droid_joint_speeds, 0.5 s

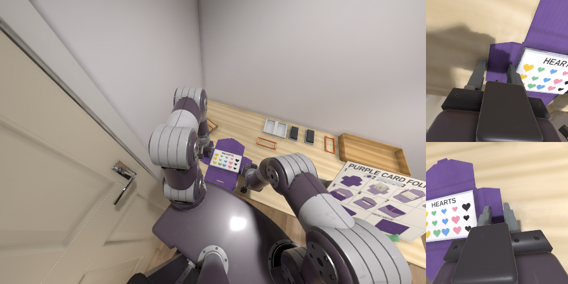R joints -45 19 77 79 27 -35 2, 383 49 803, 60 23 -77, 28 -96 -6, 30. L joints 27 12 72 85 11 11 -21, 318 311 797, 2 -3 -100, 29 -96 4, 50. Torso joints 718. Base. Camera -1 41 1580, 44 30 -84, 56 -83 0

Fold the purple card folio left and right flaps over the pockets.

[0.00, 0.03, 0.00, -0.03, 0.00, -0.01, 0.01, 0.69, -0.01, 0.03, 0.00, -0.03, 0.01, -0.01, 0.00, 0.47, 0.000, 0.000, 0.000, 0.000]
